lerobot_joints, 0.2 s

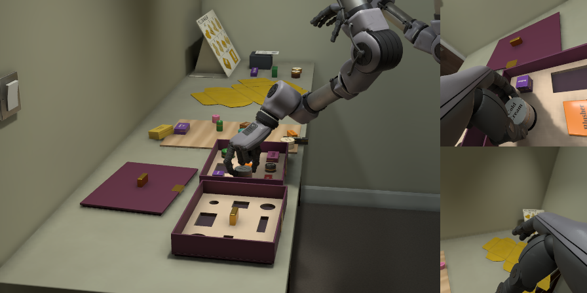R joints -18 10 137 20 -55 21, 431 -227 334, 38 42 -82, 92 -14 36, 96, tips 15 -12 123, 26 105 124, 5 106 125, -16 106 122, -40 102 103. L joints -45 -1 101 -46 -55 101, 124 357 51, 0 0 -100, -25 -97 0, 42, tips 15 -18 124, 23 -75 126, 5 -75 125, -12 -42 56, -28 -39 51. Torso joints 648. Base. Camera -1127 1328 676, 77 -55 -33, -58 -81 0
{"right_j1.pos": -18.0, "right_j2.pos": 10.3, "right_j3.pos": 136.9, "right_j4.pos": 19.9, "right_j5.pos": -55.0, "right_j6.pos": 20.8, "right_grip.pos": 100, "right_thumb_x.pos": 15.0, "right_thumb_y.pos": -12.1, "right_thumb_z.pos": 123.1, "right_index_x.pos": 25.9, "right_index_y.pos": 105.4, "right_index_z.pos": 124.4, "right_middle_x.pos": 5.0, "right_middle_y.pos": 106.3, "right_middle_z.pos": 125.3, "right_ring_x.pos": -16.1, "right_ring_y.pos": 106.2, "right_ring_z.pos": 121.7, "right_little_x.pos": -39.7, "right_little_y.pos": 102.0, "right_little_z.pos": 103.2, "left_j1.pos": -44.9, "left_j2.pos": -1.3, "left_j3.pos": 101.4, "left_j4.pos": -45.8, "left_j5.pos": -55.4, "left_j6.pos": 101.5, "left_grip.pos": 44, "left_thumb_x.pos": 15.1, "left_thumb_y.pos": -18.0, "left_thumb_z.pos": 124.3, "left_index_x.pos": 23.0, "left_index_y.pos": -75.4, "left_index_z.pos": 125.6, "left_middle_x.pos": 5.0, "left_middle_y.pos": -74.9, "left_middle_z.pos": 125.3, "left_ring_x.pos": -11.7, "left_ring_y.pos": -42.2, "left_ring_z.pos": 55.9, "left_little_x.pos": -27.6, "left_little_y.pos": -39.4, "left_little_z.pos": 51.0, "t1.pos": 648.3, "forward.pos": 0.0, "left.pos": 0.0, "turn_left.pos": 0.0}

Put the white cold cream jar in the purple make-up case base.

{"right_j1.pos": -18.1, "right_j2.pos": 10.4, "right_j3.pos": 136.9, "right_j4.pos": 19.9, "right_j5.pos": -55.0, "right_j6.pos": 20.9, "right_grip.pos": 100, "right_thumb_x.pos": 15.0, "right_thumb_y.pos": -12.0, "right_thumb_z.pos": 123.1, "right_index_x.pos": 25.9, "right_index_y.pos": 105.4, "right_index_z.pos": 124.4, "right_middle_x.pos": 5.0, "right_middle_y.pos": 106.3, "right_middle_z.pos": 125.3, "right_ring_x.pos": -16.1, "right_ring_y.pos": 106.2, "right_ring_z.pos": 121.8, "right_little_x.pos": -39.7, "right_little_y.pos": 102.0, "right_little_z.pos": 103.2, "left_j1.pos": -44.6, "left_j2.pos": -1.2, "left_j3.pos": 100.8, "left_j4.pos": -45.9, "left_j5.pos": -55.1, "left_j6.pos": 101.7, "left_grip.pos": 29, "left_thumb_x.pos": 16.1, "left_thumb_y.pos": -31.1, "left_thumb_z.pos": 122.3, "left_index_x.pos": 22.1, "left_index_y.pos": -68.3, "left_index_z.pos": 124.6, "left_middle_x.pos": 5.0, "left_middle_y.pos": -68.9, "left_middle_z.pos": 124.2, "left_ring_x.pos": -11.5, "left_ring_y.pos": -41.7, "left_ring_z.pos": 56.1, "left_little_x.pos": -27.2, "left_little_y.pos": -39.1, "left_little_z.pos": 51.8, "t1.pos": 648.3, "forward.pos": 0.0, "left.pos": 0.0, "turn_left.pos": 0.0}
